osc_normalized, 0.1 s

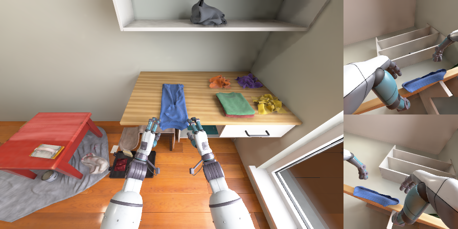R 641 -107 807, 90 35 -28, 30 -1 95, 79, tips 21 8 153, 30 108 155, 6 108 154. L 643 81 803, 90 -32 -29, -31 0 -95, 80, tips 21 -8 154, 30 -108 155, 6 -108 155. Base. Head 0 46. Camera 229 0 1351, 69 0 -72, 0 -100 0

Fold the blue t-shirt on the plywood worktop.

[0.020, 0.022, 0.003, -0.007, -0.008, -0.003, -0.34, 0.000, 0.000, 0.000, 0.000, 0.000, 0.000, 0.000, 0.000, 0.000, 0.020, -0.026, 0.003, 0.000, -0.007, 0.003, -0.35, 0.000, 0.000, 0.000, 0.000, 0.000, 0.000, 0.000, 0.000, 0.000, 0.000, 0.000, 0.000, 0.000, 0.000]
